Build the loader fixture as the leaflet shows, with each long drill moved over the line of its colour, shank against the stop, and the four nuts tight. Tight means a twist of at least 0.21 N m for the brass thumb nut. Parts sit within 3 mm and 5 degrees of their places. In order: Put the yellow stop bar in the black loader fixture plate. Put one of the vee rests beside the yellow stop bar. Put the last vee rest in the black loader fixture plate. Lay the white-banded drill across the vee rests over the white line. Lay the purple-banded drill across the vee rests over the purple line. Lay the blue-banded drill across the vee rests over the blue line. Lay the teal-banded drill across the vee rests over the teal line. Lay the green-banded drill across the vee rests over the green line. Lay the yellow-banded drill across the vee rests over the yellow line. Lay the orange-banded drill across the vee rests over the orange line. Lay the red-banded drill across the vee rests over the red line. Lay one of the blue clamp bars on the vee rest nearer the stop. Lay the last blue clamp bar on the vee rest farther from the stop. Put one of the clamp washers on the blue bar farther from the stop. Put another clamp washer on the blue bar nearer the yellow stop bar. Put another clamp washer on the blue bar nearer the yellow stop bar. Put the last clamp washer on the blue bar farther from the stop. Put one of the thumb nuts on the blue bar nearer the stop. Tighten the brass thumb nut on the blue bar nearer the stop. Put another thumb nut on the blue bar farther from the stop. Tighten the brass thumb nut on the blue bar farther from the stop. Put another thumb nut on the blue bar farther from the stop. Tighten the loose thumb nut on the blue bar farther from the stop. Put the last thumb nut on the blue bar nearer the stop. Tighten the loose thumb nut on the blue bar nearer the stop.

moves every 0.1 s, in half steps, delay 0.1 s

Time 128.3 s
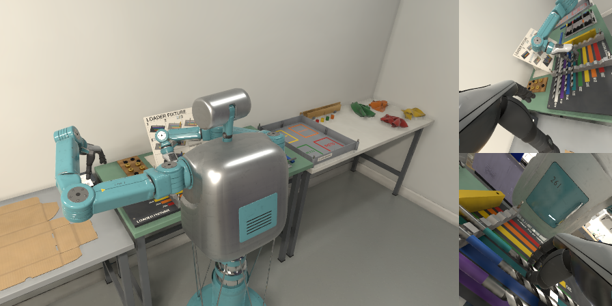C530 R445728580503600494554493416009t514535624i524559626m506559625e495673602 L371682528500600500482500402096t515512623i521394624m504394625e392657444

Rm500501500
Rt500498500
hold
hold
R503488503
R507466505t500497500
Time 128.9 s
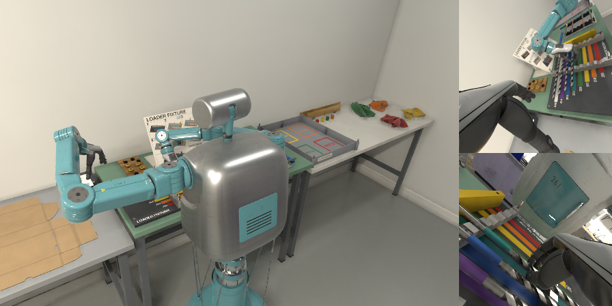C530 R445728580503600494554493416011t514535624i524560626m506561625e495673602 L371682528500600500482500402096t515512623i521394624m504394625e392657444

R530454511e533472541
R568460523t501500500i500501500e563474570
R597470535e592484582
R608478539e601492577
R611484539497498497500t501500501e603496564
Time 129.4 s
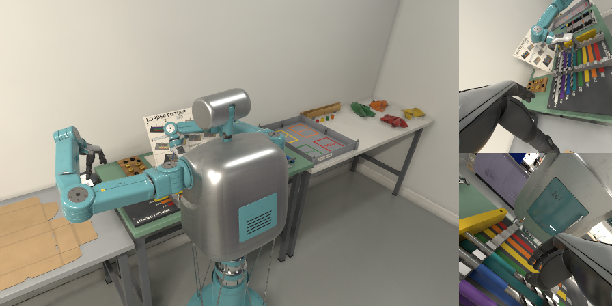C530 R457719585503600494554494416014t514532624i524561626m506561625e508668615 L371682528500600500482500402096t515512623i521394624m504394625e392657444

R611494539e604500553
R611498539m500501500e605502542
R612500541e608498533
R612500541e609496525
R612500541e609496516
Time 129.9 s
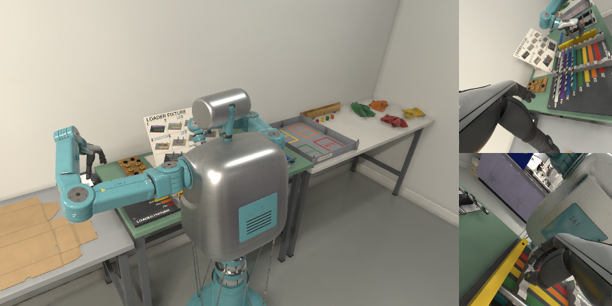C530 R485717595503600494555493417014t515532625i524561626m506562625e535667628 L371682528500600500482500402096t515512623i521394624m504394625e392657444

R611502539497498497500t500499500e610498508
R611502539e608496499
R612500541e608496491
R611500539500498497500e605494483
R611500539i500501500e601492476
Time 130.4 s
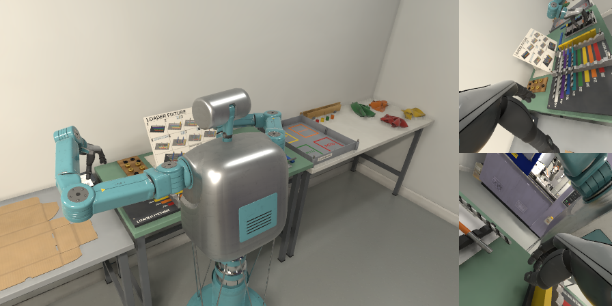C530 R514717605504600493555492417015t515532625i524561626m506562625e564666630 L371682528500600500482500402096t515512623i521394624m504394625e392657444

R609500541e600492469
R609502541e595492463
R609504541499498498500
R608508539
R608516539e566490457
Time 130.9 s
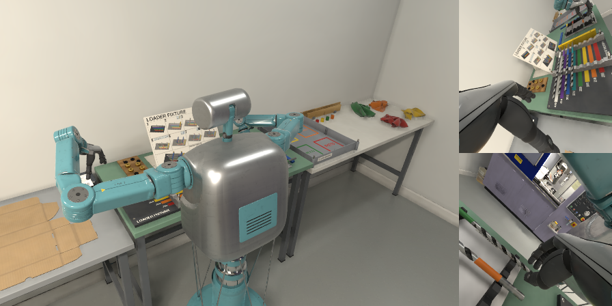C530 R543717615505600492556491418016t515532625i524562626m506562625e590664621 L371682528500600500482500402096t515512623i521394624m504394625e392657444

R598520537500498497500e554488461
R583522532e542486469
R563520524
R544514517
R529510509
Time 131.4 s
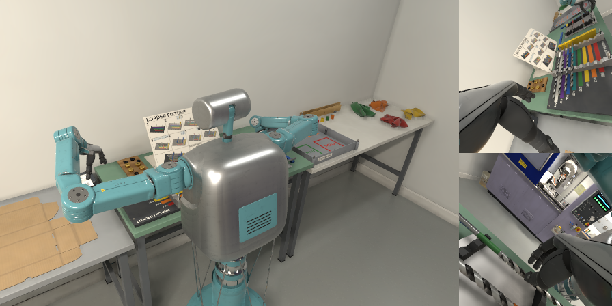C530 R566722624505600492557490418016t515532625i524562626m506562625e604661611 L371682528500600500482500402096t515512623i521394624m504394625e392657444

hold
hold
hold
R500512500499500498500
R500524500
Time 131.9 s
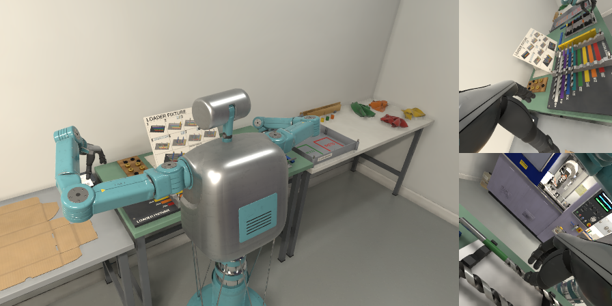C530 R570723625506600492557490418016t515532625i524562626m506562625e605662610 L371682528500600500482500402096t515512623i521394624m504394625e392657444

R500528500
R498524501
R500520500
R500516500
R500510500
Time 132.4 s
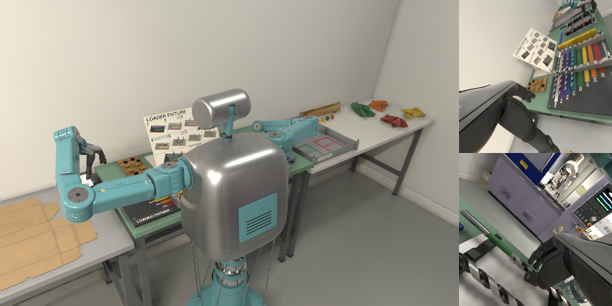C530 R570729625506599491557489418016t515532625i524562626m506562625e604663611 L371682528500600500482500402096t515512623i521394624m504394625e392657444

hold
hold
Rt500504500i500496500m500498500
Rt500506500i500494500m500495500
Ri500494500
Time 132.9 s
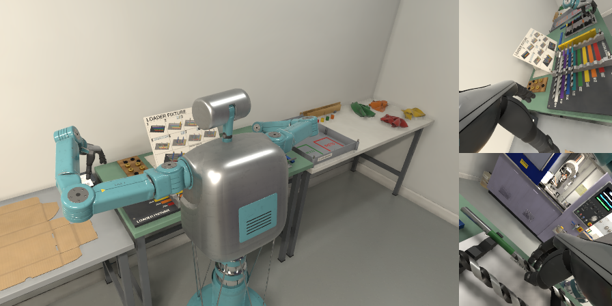C530 R569730625506599491557489418013t515533625i524561626m506561625e604663611 L371682528500600500482500402096t515512623i521394624m504394625e392657444

Rt500501499i500493499m500495500
Rt500505499i499497499m500499500
Rt501513496i499494498m500496498
Rt502520493i498492496m499493496
Rt502522492i498490496m499492496
Ri498489496m499491496
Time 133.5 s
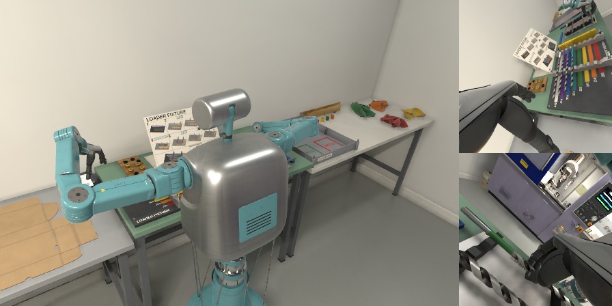C530 R569731625506599491557489418007t515536625i524557626m506558625e604663611 L371682528500600500482500402096t515512623i521394624m504394625e392657444

hold
R500488500
R500470500i497489496
R483456493
R455452481
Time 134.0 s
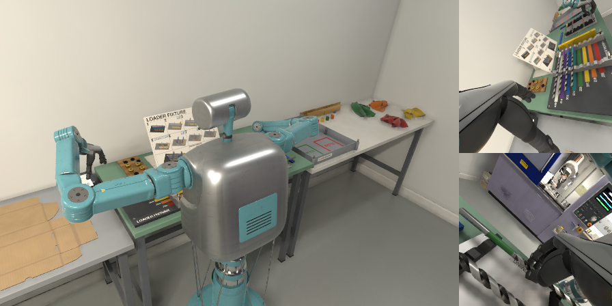C530 R570728625506599491557489418006t514536624i524557626m506558625e604662611 L371682528500600500482500402096t515512623i521394624m504394625e392657444

R426456469
R409462462e453484538
R402466457500502500500
R400468457501502502500
R398472456
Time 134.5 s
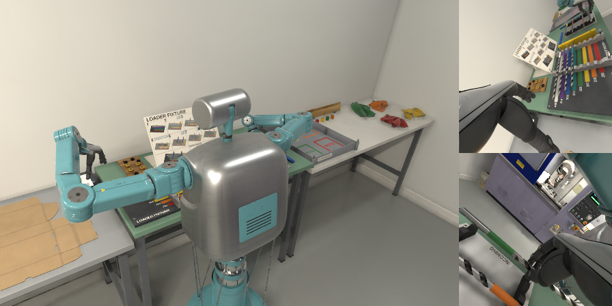C530 R551717617507599492557490418006t514536624i524557626m506558625e595659618 L371682528500600500482500402096t515512623i521394624m504394625e392657444

R398476456
R397482454e408486537
R394488454e401486533
R393494455500500503500e400490525
R393498455e397496518
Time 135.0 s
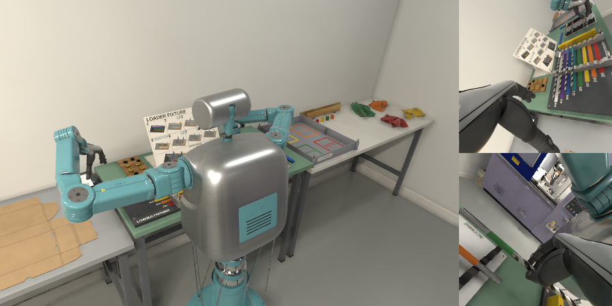C530 R525712606507600493557490418006t514536624i524557626m506558625e573656628 L371682528500600500482500402096t515512623i521394624m504394625e392657444

R394500454e393498511
R395500456e392500504
R394500454e393500495
R393500455503502503500e393502487
R393498455e391502478
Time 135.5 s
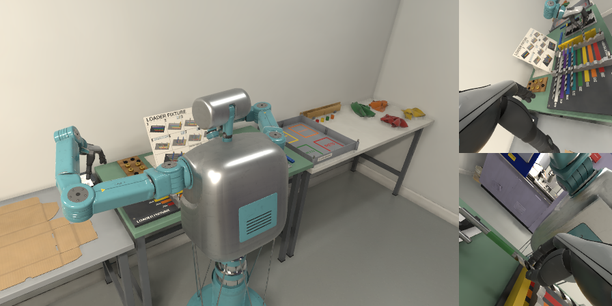C530 R498712594506600493557490418006t514536624i524557626m506558625e545656630 L371682528500600500482500402096t515512623i521394624m504394625e392657444

R394500454e396504471
R394500454e396504463
R394500454500500503500e400506454
R395500456e399506444
R397500457e405506436
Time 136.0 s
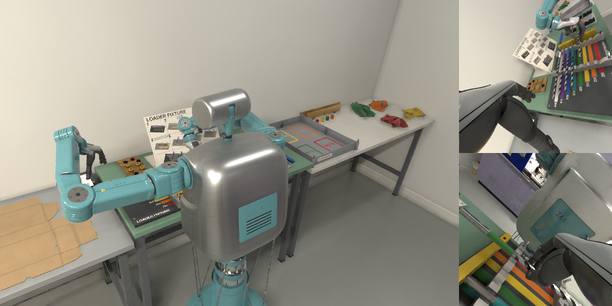C530 R470712583506600494557492418006t514536624i524557626m506558625e517657622 L371682528500600500482500402096t515512623i521394624m504394625e392657444

R406504462e418516436
R423512469e433528441
R449520478e455528457
R475524490503500503500
R492520499
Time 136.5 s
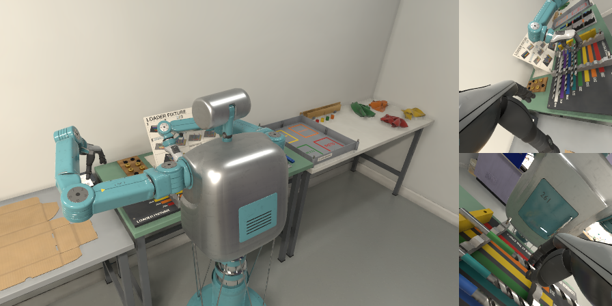C530 R449714573506600493557491418006t514536624i524557626m506558625e498662607 L371682528500600500482500402096t515512623i521394624m504394625e392657444

R498510501
hold
hold
R498518501500502500500
R498538501500504500500
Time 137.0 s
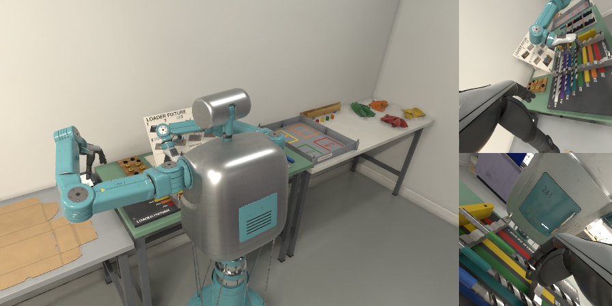C530 R448717573504600494557493418006t514536624i524557626m506558625e497663606 L371682528500600500482500402096t515512623i521394624m504394625e392657444

R500546503500504500500e504540499
R501540502t504520493m500490495
R504530505500502500500
R507520505
R508508506
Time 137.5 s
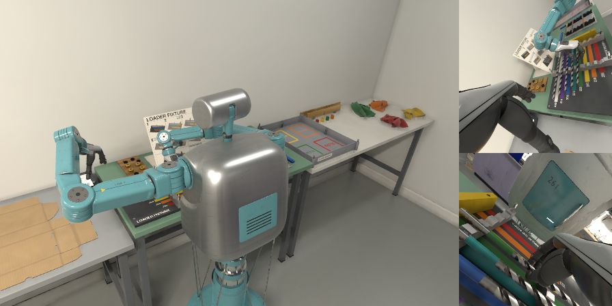C530 R448727574504600494555493417006t515536625i524557626m506557625e498671606 L371682528500600500482500402096t515512623i521394624m504394625e392657444

R507502505
hold
R503502503
hold
hold
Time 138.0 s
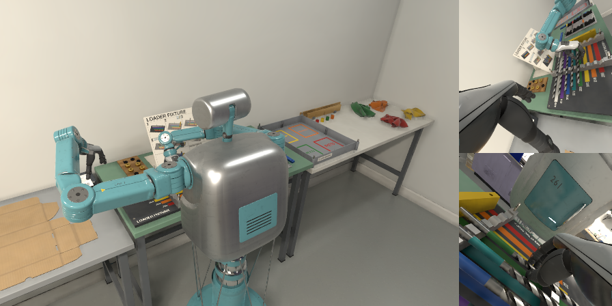C530 R450728575504600494554493416006t515537624i524557626m506558625e499672607 L371682528500600500482500402096t515512623i521394624m504394625e392657444

hold
R501500502
R503500503
R504500505
R504500505
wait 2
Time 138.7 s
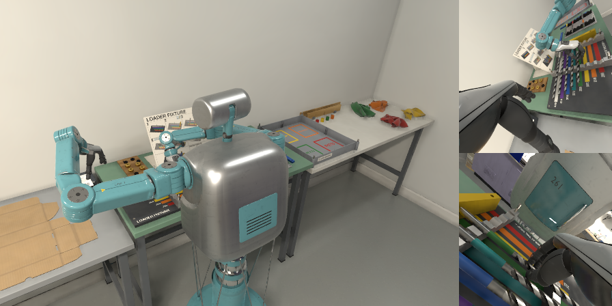C530 R451728575504600494554493416006t515537624i524557626m507558625e500672608 L371682528500600500482500402096t515512623i521394624m504394625e392657444

hold
hold
Li501500500
Li502500500m501500500
Lm502500500
Li502500500
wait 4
R500502500t502510497i499494498m500495498
Rt501500500i500499500m500499500
Rt500499500i500501500m500501500
Rt500499500i500502500m500502500
Rt500498500i500502500m500502500
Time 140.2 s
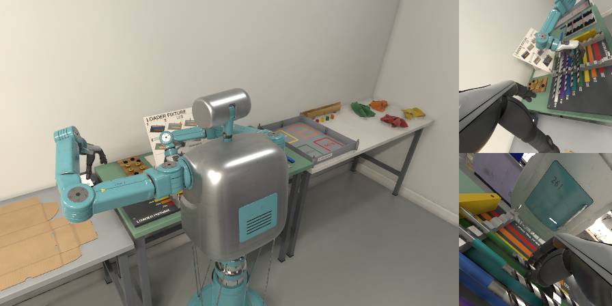C530 R451728575504600494554493416008t515535625i524558626m507559626e500672608 L371682528500600500482500402096t515512623i524395624m506394625e392657444

Rt500497500i500503500m500503500
Rt500494500i500505500m500505500
Rt500493500m500503500
Rt500492500i500502500
Ri500500499
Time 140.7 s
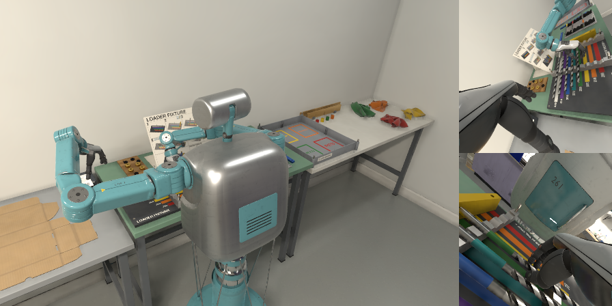C530 R451728575504600494554493416014t515534624i524563626m507564626e500672608 L371682528500600500482500402096t515512623i524395624m506394625e392657444

Rt500492501
R498502504t500492502
R498490504t500491501
R498470504t500491502
R506454510500506500500t500491501
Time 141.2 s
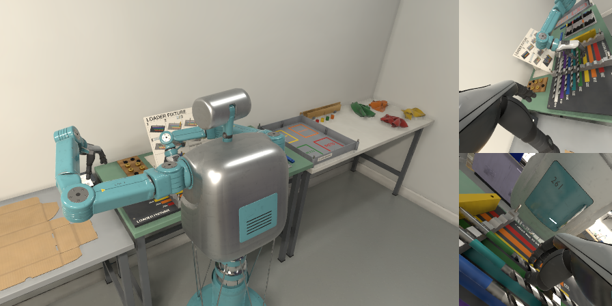C530 R451727575504600495555493416016t515532624i524563625m507564626e500671608 L371682528500600500482500402096t515512623i524395624m506394625e392657444

R523450520500516500500
R539456530500528500500t500503500e561476555
R550468536500534500500t500506500e578480560
R552476539500538500500e587486557
R554478541500538500500e591488551
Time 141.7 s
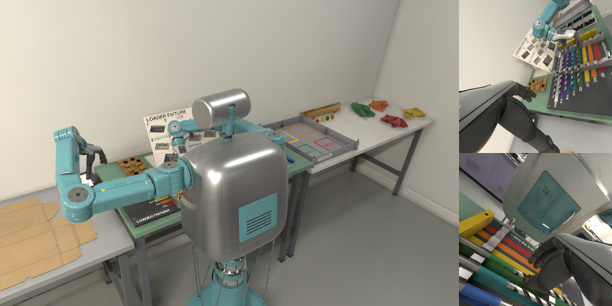C530 R458716581503600495539494408022t515527625i524563625m507564626e511666618 L371682528500600500482500402096t515512623i524395624m506394625e392657444

R554480541500538500500e593488544
R554478541500538500500
R554478541500538500500
R554478541500538500500
R554480541500538500500
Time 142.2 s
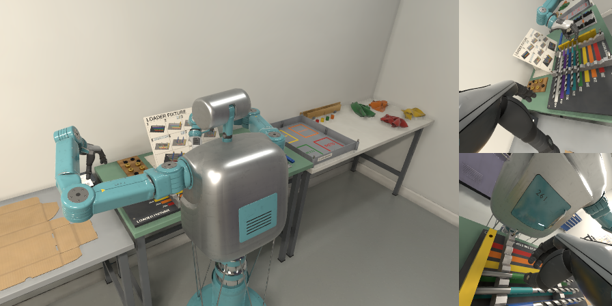C530 R472711591500600495505495400019t515530625i524563625m507564626e536663629 L371682528500600500482500402096t515512623i524395624m506394625e392657444

R555480542500538500500e594484508
R555480542502538499500
R554478541502538499500
R552478539500538500500
R554480541499538498500
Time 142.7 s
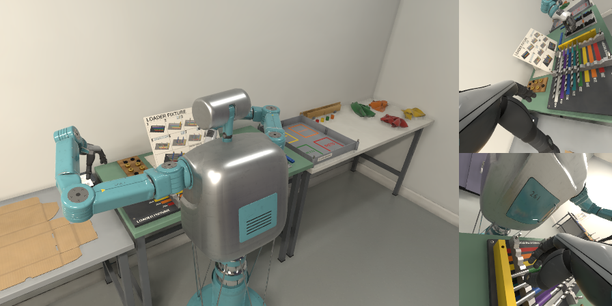C530 R486705602498600496471496404019t515530625i524563625m507564626e560659630 L371682528500600500482500402096t515512623i524395624m506394625e392657444

R552480542500538497500
R552478542502538499500e580486476
R554478541502538499500
R554480541500538500500
R554480541502538499500
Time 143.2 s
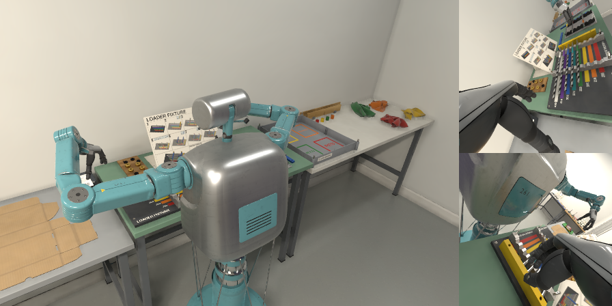C530 R500699613498600497440497420019t515530625i524563625m507564626e582657625 L371682528500600500482500402096t515512623i524395624m506394625e392657444

R554478541502538499500
R554478541502538499500
R554480541500538497500
R554480541500538497500
R552478542502538499500
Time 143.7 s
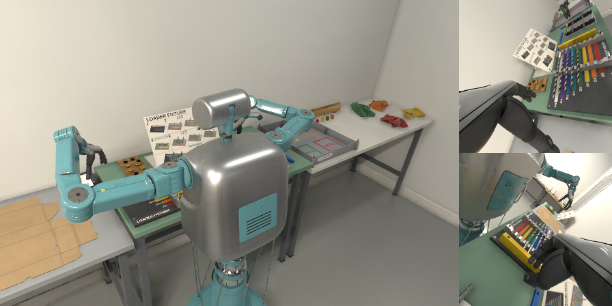C530 R514694624498600499416498446019t515530625i524563625m507564626e599657616 L371682528500600500482500402096t515512623i524395624m506394625e392657444

R552478542500538500500
R554480541500540500500
R554480541502540499500
R554478541500538497500
R552478542500538497500
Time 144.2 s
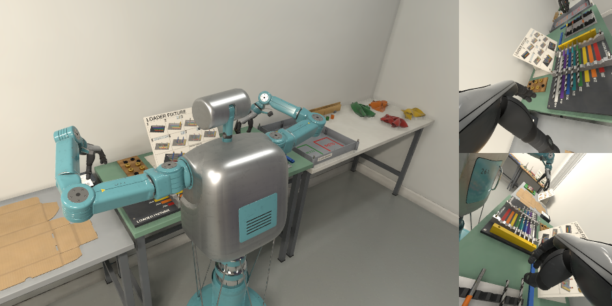C530 R528689634498600500402498478019t515530625i524563625m507564626e609658606 L371682528500600500482500402096t515512623i524395624m506394625e392657444

R552478542500538497500
R551480541502538499500
R551480538502536499500
R539486530500528500500
R517492514
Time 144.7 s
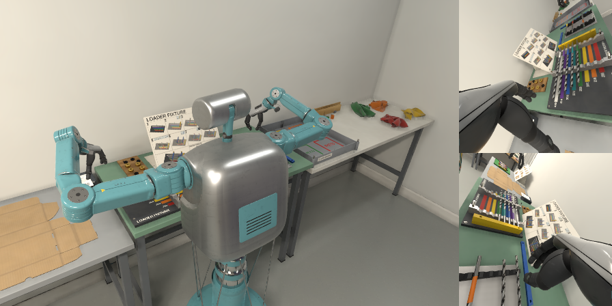C530 R541683645500600500401500512019t515530625i524563625m507564626e615659599 L371682528500600500482500402096t515512623i524395624m506394625e392657444

hold
R500500500
hold
hold
B499496500
B498488500
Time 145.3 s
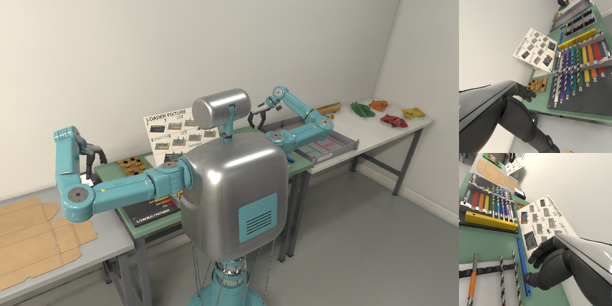C530 R544682647499600500402499518019t515530625i524563625m507564626e615659598 L371682528500600500482500402096t515512623i524395624m506394625e392657444

B497479500
B496470500
B495462500
B494455500
B493449500
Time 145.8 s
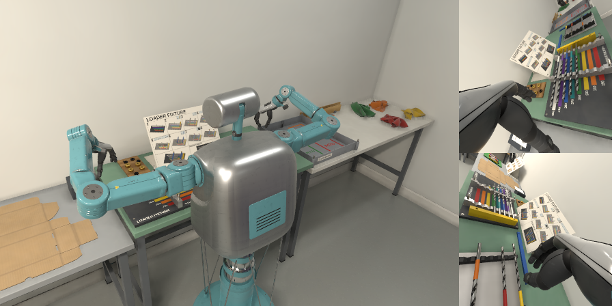C530 R555682653500600500402500518019t515530625i524563625m507564626e627659604 L383682534500600500482500402096t515512623i524395624m506394625e403657450

B492444500
B492439500
B492435500
B491433501
B490432501
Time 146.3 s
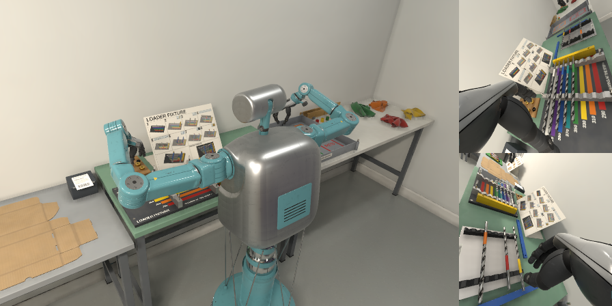C530 R583682667500600500402500518019t515530625i524563625m507564626e655659618 L411682548500600500482500402096t515512623i524395624m506394625e431657464

B490431500
B491432500
B491434500
B491436500
B492440500
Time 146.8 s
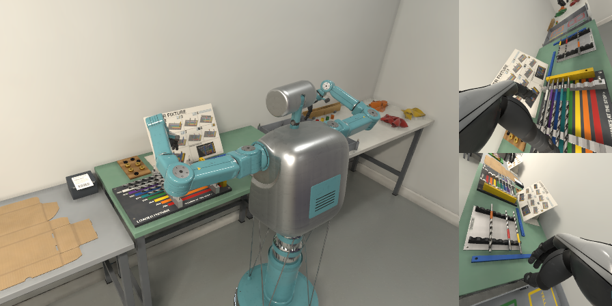C530 R617682684499600500402499518019t515530625i524563625m507564626e688659635 L445682565500600500482500402096t515512623i524395624m506394625e465657481

B493446500
B493452500
B494458500
B495465500
B497473500
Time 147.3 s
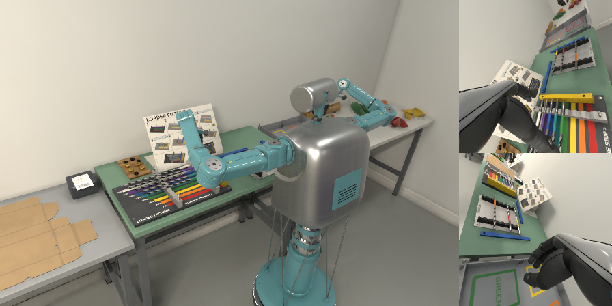C530 R643682697499600500402499518019t515530625i524563625m507564626e714659649 L471682578500600500482500402096t515512623i524395624m506394625e491657494

B498482500
B499491500
hold
hold
hold
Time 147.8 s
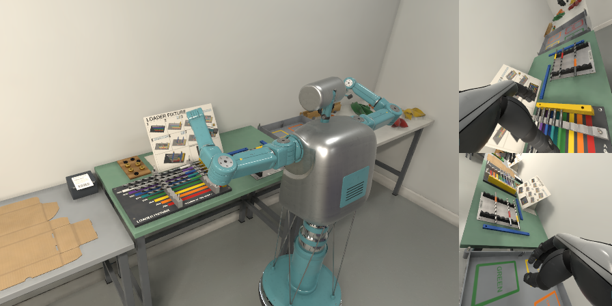C530 R651682701499600500402499518019t515530625i524563625m507564626e722659653 L478682582500600500482500402096t515512623i524395624m506394625e499657498

hold
hold
L523514530500492500500t500499500i500503501
L545530561503484500500t500491502i500507502m500505500
L559540581503478500500t500498501i500505501m500502500
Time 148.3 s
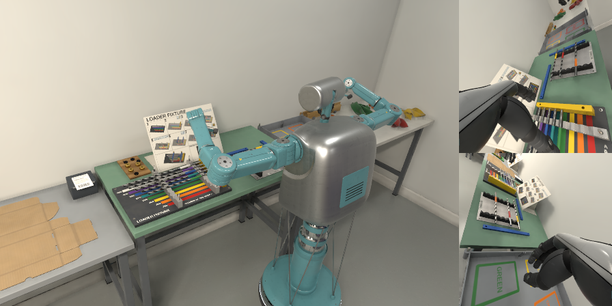C530 R650682701499600500402499518019t515530625i524563625m507564626e722659653 L480683584500600500484500401096t515512623i524395625m506394625e498657498

L563540585504478499500t500495501i500505500m500507500
L565542587504478499500t500495500i500503499m500510500
L565542587506476500500t500492500i500506500m500512500
L565542587506476500500t500489500m500511500
L566542586504476502500t500489500i500507500m500506500
